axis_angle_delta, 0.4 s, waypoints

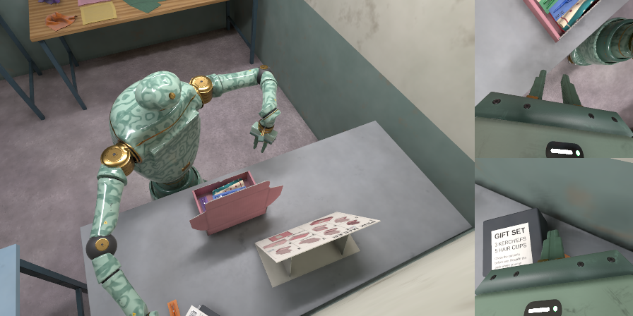R 679 -547 866, 66 8 -74, 12 -99 0, 0. L 420 239 972, -2 -21 -98, -100 -8 4, 30. Base. Camera 778 -437 2039, -32 45 -84, 81 59 1

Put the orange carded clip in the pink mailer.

right position: 1.7 0.7 -1.2; rotation: -0.46 -0.71 -0.54 0.1; gripper: 0.3
left position: 0.0 0.0 0.0
base: 0.0 0.0 0.0
